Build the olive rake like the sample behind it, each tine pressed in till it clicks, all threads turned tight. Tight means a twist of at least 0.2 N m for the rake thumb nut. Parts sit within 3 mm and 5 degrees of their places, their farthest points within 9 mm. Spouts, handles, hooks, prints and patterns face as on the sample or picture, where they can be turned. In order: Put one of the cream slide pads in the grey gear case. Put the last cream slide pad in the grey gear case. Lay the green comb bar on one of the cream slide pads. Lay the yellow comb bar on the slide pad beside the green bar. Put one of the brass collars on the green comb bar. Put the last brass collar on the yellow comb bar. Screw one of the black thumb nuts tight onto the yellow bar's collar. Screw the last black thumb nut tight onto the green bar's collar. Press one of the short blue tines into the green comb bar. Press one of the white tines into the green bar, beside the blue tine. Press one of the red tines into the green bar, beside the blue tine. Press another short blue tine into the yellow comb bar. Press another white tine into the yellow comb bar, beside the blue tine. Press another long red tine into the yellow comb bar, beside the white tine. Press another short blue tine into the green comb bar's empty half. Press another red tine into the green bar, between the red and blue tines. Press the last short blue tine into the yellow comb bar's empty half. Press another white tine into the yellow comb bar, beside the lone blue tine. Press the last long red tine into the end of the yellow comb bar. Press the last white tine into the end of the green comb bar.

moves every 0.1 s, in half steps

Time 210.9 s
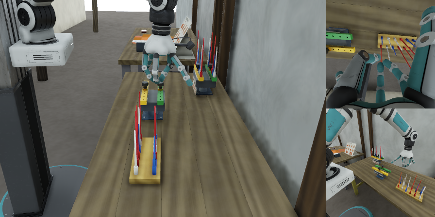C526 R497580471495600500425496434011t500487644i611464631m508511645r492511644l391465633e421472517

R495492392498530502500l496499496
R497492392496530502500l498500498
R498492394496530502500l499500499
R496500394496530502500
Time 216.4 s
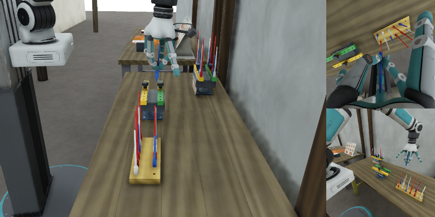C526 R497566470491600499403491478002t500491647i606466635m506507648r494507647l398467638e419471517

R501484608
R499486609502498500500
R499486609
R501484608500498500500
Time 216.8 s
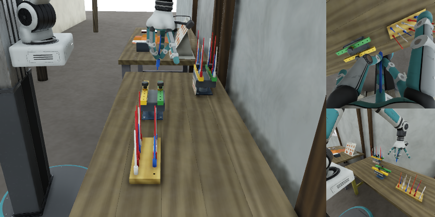C526 R497563494491600499403491477002t500491647i606466635m506507648r494507647l398467638e415464527

R500484606
R500486606
R500486606502498500500
R501484608
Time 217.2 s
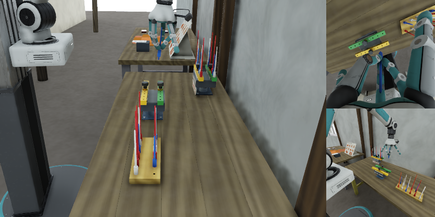C526 R497560518491600499403491475002t500491647i606466635m506507648r494507647l398467638e411460536

R499486609502498500500
R498490607
R500502604
R500518600500498500500
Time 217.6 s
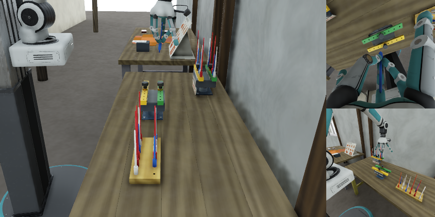C526 R498560541491600499404491475002t500491647i606466635m506507648r494507647l398467638e409459544

R500546586
R501570568502498500500
R500590542m498494497r503498498l500500501
R498600520
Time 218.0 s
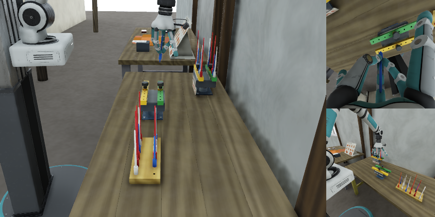C526 R498574554491600499404491473002t500491647i606466635m506507648r494507647l398467638e415462549

R499604506
R498598500
R498576498m497495497l499499499
R498550496
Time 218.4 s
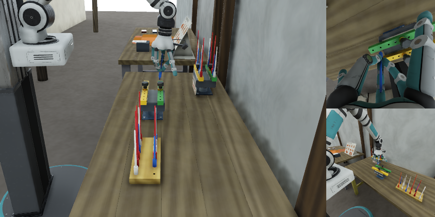C526 R498595555491600499404491473002t500491647i606466635m506507648r494508647l398467638e424469550

R498524496
hold
R498498498
hold
hold
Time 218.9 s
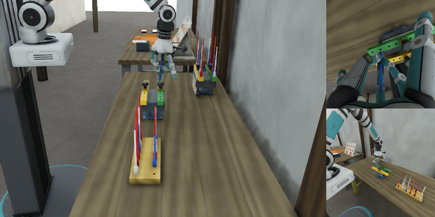C526 R498598555491600499404491473002t500491647i606466635m506507648r494508647l397466637e426470550

hold
hold
R500498496
hold
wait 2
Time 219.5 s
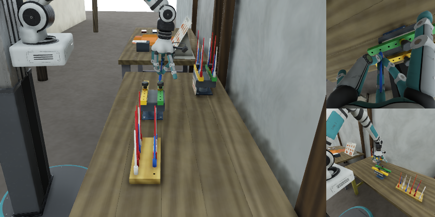C526 R498598555491600499404491473002t500491647i606466635m506507648r494508647l397466637e426470550

R498500498500500496500
R498498498499500494500
R498496498499500492500
R500498498499500492500
